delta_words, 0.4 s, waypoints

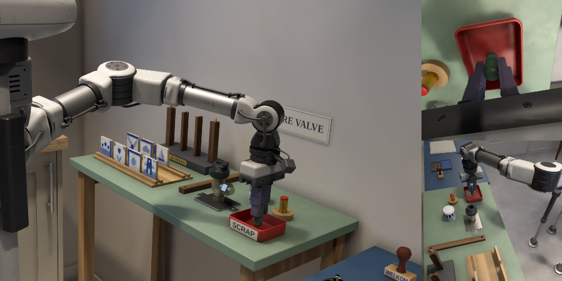R 144 467 1145, 0 100 -1, -70 0 -71, 19. Camera 521, 2 26 97, 100 -6 0

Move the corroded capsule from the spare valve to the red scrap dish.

R down 10 tipaway 0 open 17
